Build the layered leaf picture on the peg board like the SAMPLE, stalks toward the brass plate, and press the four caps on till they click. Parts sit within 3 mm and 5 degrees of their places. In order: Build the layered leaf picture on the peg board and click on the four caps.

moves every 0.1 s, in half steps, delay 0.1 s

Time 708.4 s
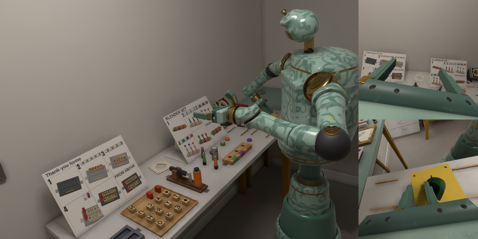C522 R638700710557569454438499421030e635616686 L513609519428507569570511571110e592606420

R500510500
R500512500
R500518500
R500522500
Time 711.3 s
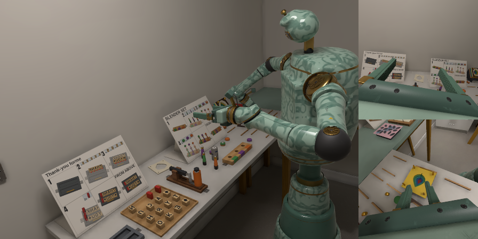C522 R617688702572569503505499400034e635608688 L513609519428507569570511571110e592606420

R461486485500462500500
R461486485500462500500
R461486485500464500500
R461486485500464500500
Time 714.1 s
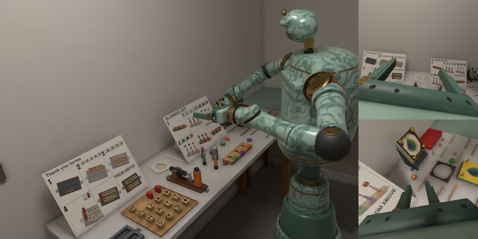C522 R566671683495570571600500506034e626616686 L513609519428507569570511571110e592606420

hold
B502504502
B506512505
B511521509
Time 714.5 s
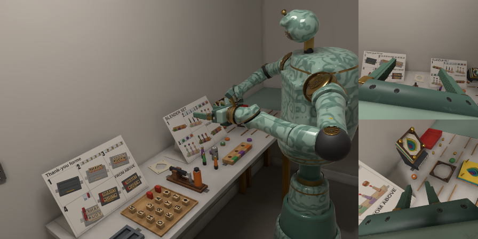C522 R566671682495570571600500507034e625617685 L513609519428507569569511571110e592606419

B515529513
B518537516
B522544519
B525551522
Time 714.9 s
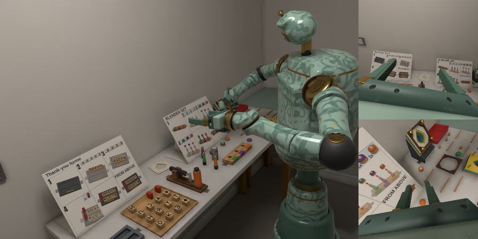C522 R554671669493570571599500510034e613616673 L507609503426507566567511573110e590606406

B527556524
B529559526
B530561527
B531563527
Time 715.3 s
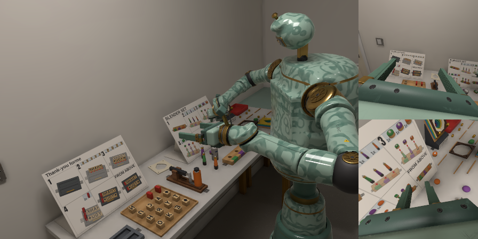C522 R532671640488570570599500517034e591617650 L497609472421507561562511578110e586606382

B531563527
B529561527
B528559526
B527555524
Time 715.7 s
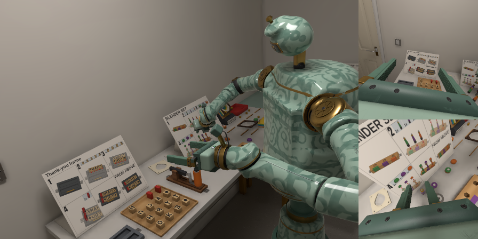C522 R509671606482570569597500525034e567617620 L488609435417507555555511583110e584606353

B525549521
B521542518
B518536516
B514528513
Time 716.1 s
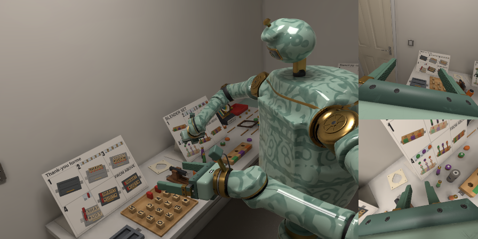C522 R493671578478570568595500531034e550617596 L482609406413507549550511586110e584606330

B510519508
B505511504
hold
hold
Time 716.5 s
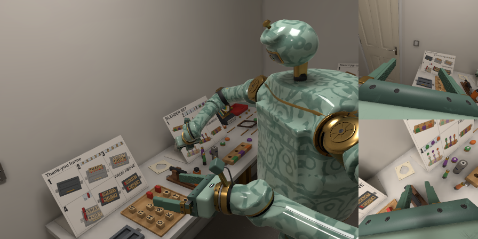C522 R486671565476570567594500534034e543617585 L481609393412507547547511587110e585606320

hold
hold
hold
R484508510500496500500
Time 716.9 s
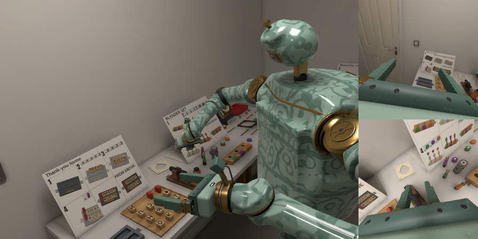C522 R487671566476570567594500534034e543617585 L481609394412507547547511587110e585606320

R467518520497494500500
R447528531496490498500
R431536538494486497500
R421542545493484498500
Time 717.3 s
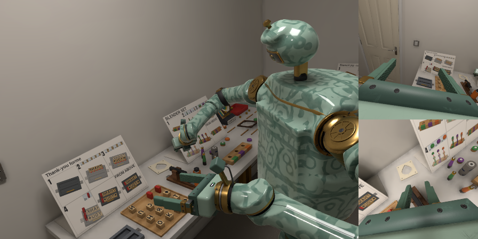C522 R480675569474571565593500537034e543617584 L481609394412507547547511587110e585606320

R415544550493484498500
R412546550493482498500
R412546550493482498500
R414546549494482500500
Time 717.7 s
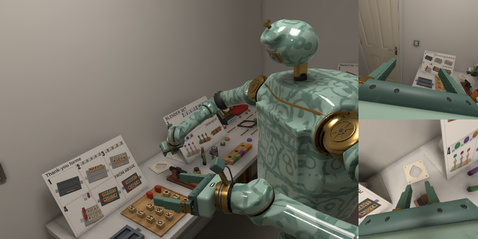C522 R462685580469575558588500547034e539621581 L481609394412507547547511587110e585606320

R418550547494482500500
R434558541494486500500
R450564534497490500500
R470556523
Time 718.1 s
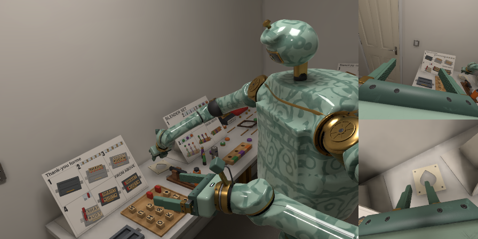C522 R445696589464578551583501556034e531627573 L481609394412507547547511587110e585605320

R484542512
R496524504
hold
hold
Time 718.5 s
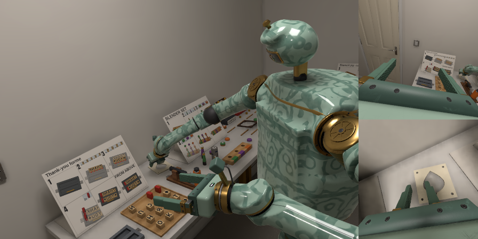C522 R441706593463578550581501558034e527632566 L481609394412507547547511587110e585606320

hold
R497508506500498500500
R493516510
R491518511
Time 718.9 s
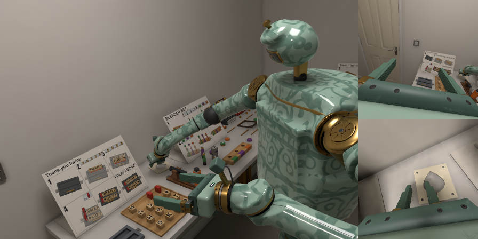C522 R441707593462578550581501559034e526632566 L481609394412507547547511587110e585606320

R491518511499500501500
R494518508
R496518507
R498518504
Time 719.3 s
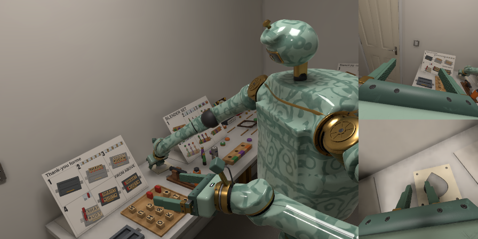C522 R439711596462578550581502559034e523634561 L481609394412507547547511587110e585606320

R500518500
R500512500
R500506500
hold
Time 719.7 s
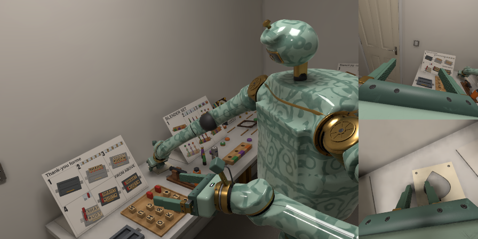C522 R438715596462578550581502559034e521635556 L481609394412507547547511587110e585606320

hold
R503500500500500500497
hold
hold
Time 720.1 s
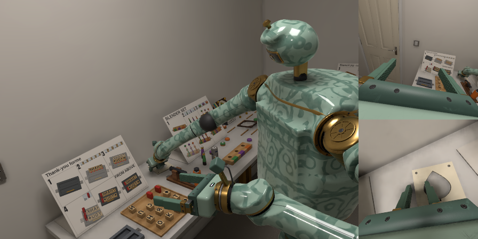C522 R438715596462578550581502559034e521636556 L481609394412507547547511587110e585606320

R500498500500500500497
hold
R500498500500500500497
hold
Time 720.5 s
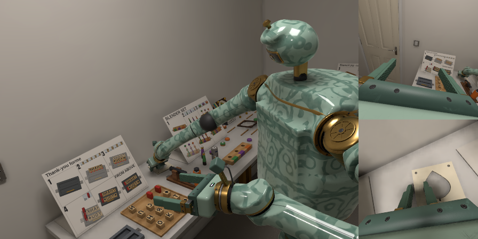C522 R438715596462578550581502559028e521636556 L481609394412507547547511587110e585606320

R500500500500500500497
hold
R500500500500500500497
hold
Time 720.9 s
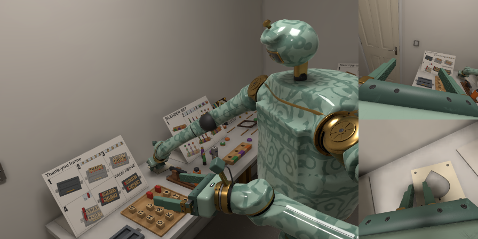C522 R438715596462578550581502559023e521636556 L481609394412507547547511587110e585606320

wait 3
R500494500
R500486500
R500472500
R500460500
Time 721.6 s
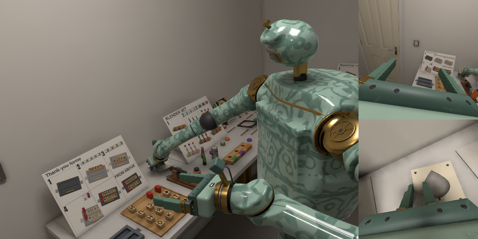C522 R438713596462578550581502559022e521635557 L481609394412507547547511587110e585606320

R501440501
R504426499
R517424483499496499500
R532432464499492499500
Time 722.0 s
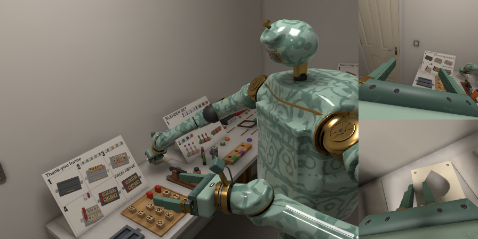C522 R439700595462578550580502559022e526630567 L481609394412507547547511587110e585606320

R551446449500490500500
R565458441500486500500
R575464442499484499500
R581464448499484499500
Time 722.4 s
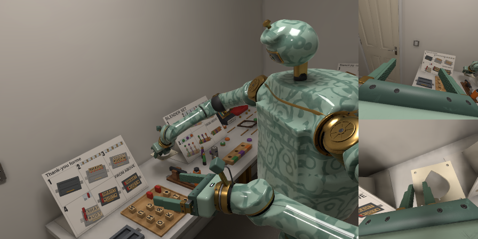C522 R451688584457578546575502567022e537622580 L481609394412507547547511587110e585606320

R585464455499486499500
R587466461499486499500
R590466470499484499500
R593466478499484499500
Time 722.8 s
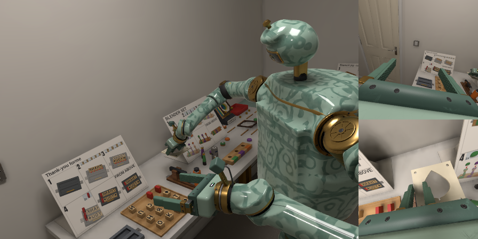C522 R469680575452578541567502574022e548610589 L481609394412507547547511587110e585606320

R587468484499486499500
R578472486500488497500
R560478490500492497500
R541486494500494500500
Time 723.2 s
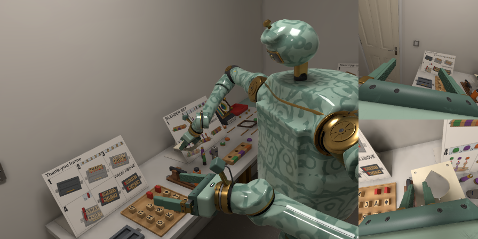C522 R487674571449578536559501581022e558593593 L481609394412507547547511587110e585606320

R523494498
hold
hold
hold
hold
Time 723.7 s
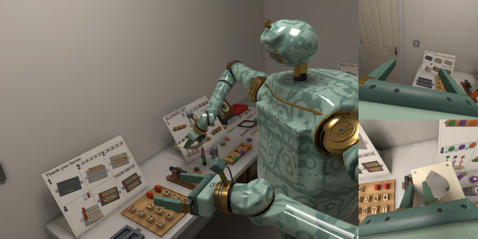C522 R491673571448578535558502582022e561587593 L481609394412507547547511587110e585606320

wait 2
B498499500
B496497500
B494495500
B491493500
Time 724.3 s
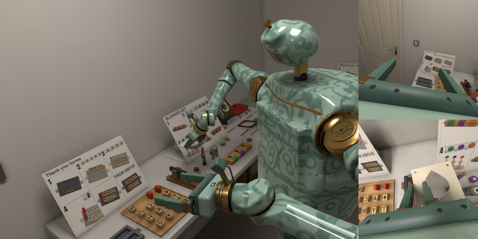C522 R491672572448578535558501582022e561587594 L482609394412507547547511587110e585606321

B489491500
B487489500
B485487500
B483486500
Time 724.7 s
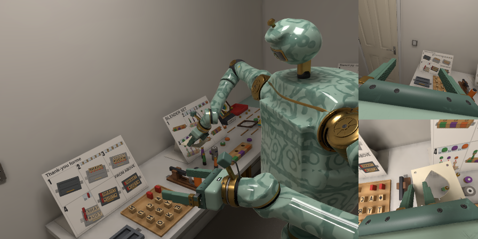C522 R496673577448578535558502582022e565587598 L487609399412507547547511587110e589606325

B481484500
B478483500
B476481501
B475479501
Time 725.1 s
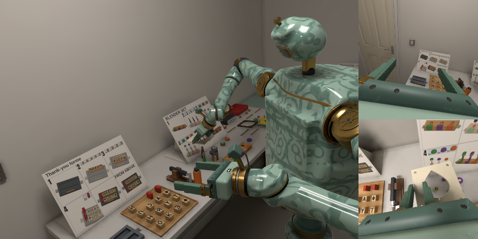C522 R503673585448578535558502582022e572587606 L494609408412507547547511587110e596606333

B474478500
B472477500
B470476500
B468475500
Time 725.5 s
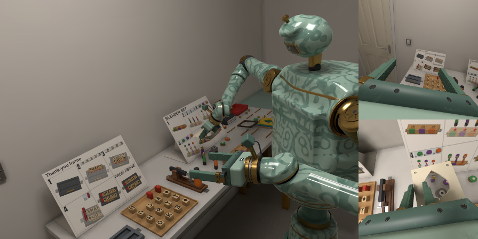C522 R513673596448578535557502582022e582587617 L504609419412507547547511587110e606606344

B467473500
B466472500
B465471500
B463470500
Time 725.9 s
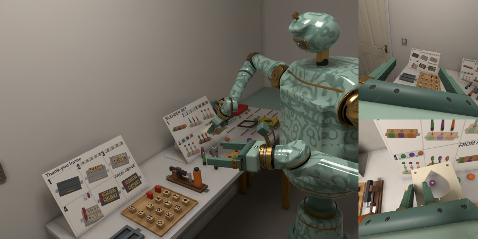C522 R525673610448578535557502582022e594587631 L516609433412507547547511587110e618606357

B462469500
B462469500
B461468501
B461468501
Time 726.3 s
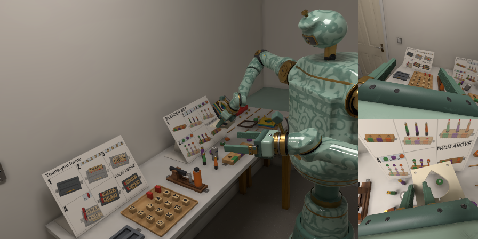C522 R539672626448578535557502582022e607587646 L530609448412507547547511587110e632606373

B460468500
B460467500
B460467500
B459467500
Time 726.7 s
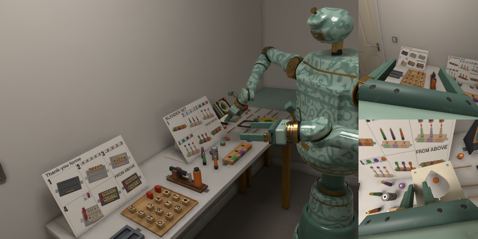C522 R554672642448578535557502582022e622587662 L545609465412507546547511588110e647606389

B459467500
B460467500
B460467500
B460467501
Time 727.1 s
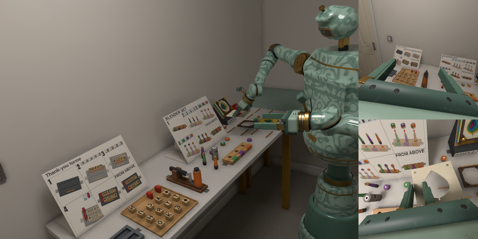C522 R569672659448578535557502582022e637587679 L560609481412507546547511588110e662606406

B461468501
B461469500
B462469500
B463470500
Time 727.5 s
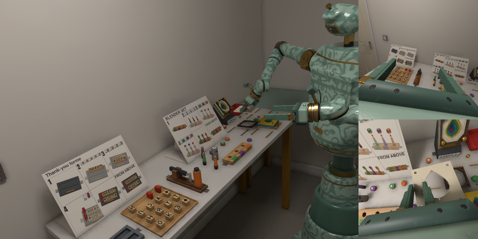C522 R583673675448578535557502582022e651587695 L575609498412507546547511588110e676606422

B464471500
B465471500
B467472500
B468474500
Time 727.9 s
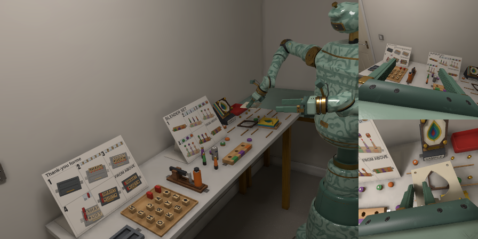C522 R596672690448578535557502582022e664587711 L588609512412507546547511588110e690606437

B469475500
B471476500
B473478501
B474479501
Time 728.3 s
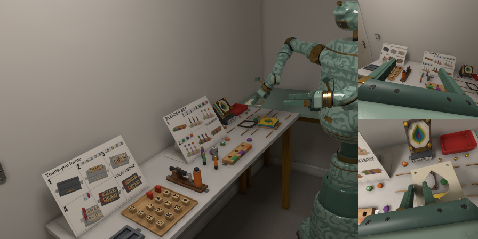C522 R607672702448578535557502582022e676587723 L599609525412507546547511588110e701606450

B475480500
B478482500
B480484500
B482485500
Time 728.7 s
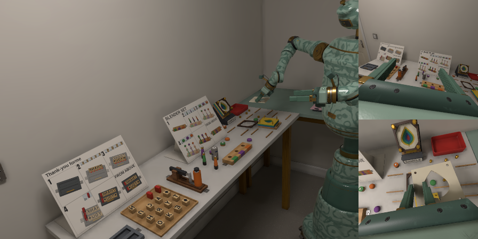C522 R616673712448578534557502582022e684587733 L608609535412507546547511588110e710606460

B484486500
B486488500
B488491500
B490492500
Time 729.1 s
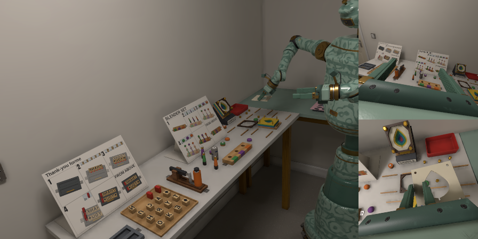C522 R621673718448578535557502582022e690587740 L613609541412507546547511588110e716606467

R500498497 B492494500
B495496500
B497497500
hold
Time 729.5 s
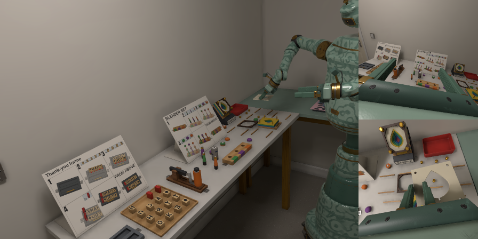C522 R624672721448578535557502582022e693587744 L616609544412507546547511588110e719606470

hold
hold
R505510485
R509524469
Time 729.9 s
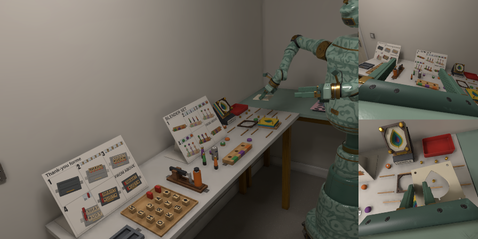C522 R624673721448578535557502582022e694587744 L616609544412507546547511588110e719606471

R514540448
R519552433501502499500
R522560421
R520562417501502501500
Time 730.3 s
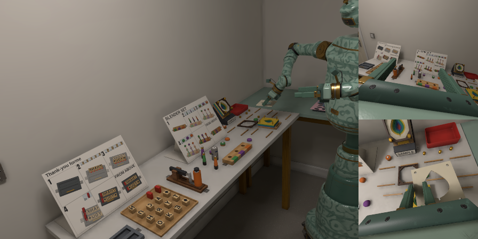C522 R627682709449578535558501582022e689599743 L616609544412507546547511588110e719606471

R520562420
R517554428500502500500
R516542444
R511530459
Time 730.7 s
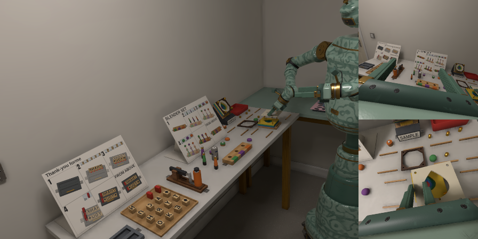C522 R631694693449578536559501581022e684622736 L616609544412507546547511588110e719606471

R505514479
R503504494
hold
hold
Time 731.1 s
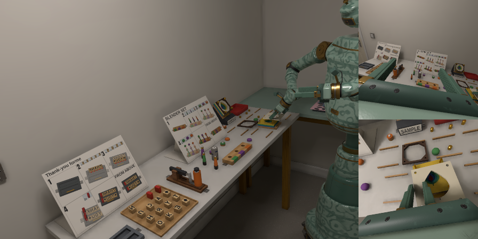C522 R632697689449578536559501581022e683629733 L616609544412507546547511588110e719606471

R488500508
R477504516
R471504522503500500500
R473504521
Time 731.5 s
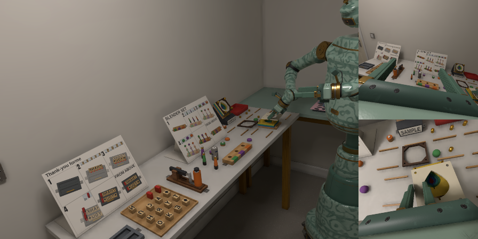C522 R629698691449578536559501581022e683628733 L616609544412507546547511588110e719606471

R480504516
R486504511
R491506505
R497508503
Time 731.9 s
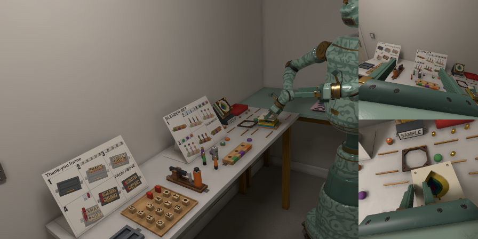C522 R625699695449578537559500581022e682627733 L616609544412507546547511588110e719606471

R501510501
R501512499
R501516499
R500518500
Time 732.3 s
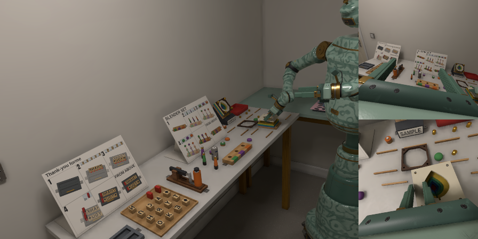C522 R624701695449578537559500581022e682628733 L616609544412507546547511588110e719606471

R501518501
R501516501
R501514501
R500510500500500500510
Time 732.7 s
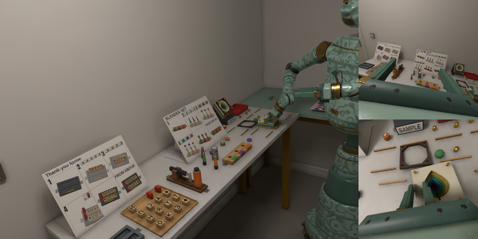C522 R624705695449578537559500581022e682630732 L616609544412507546547511588110e719606471

hold
hold
hold
R501482501
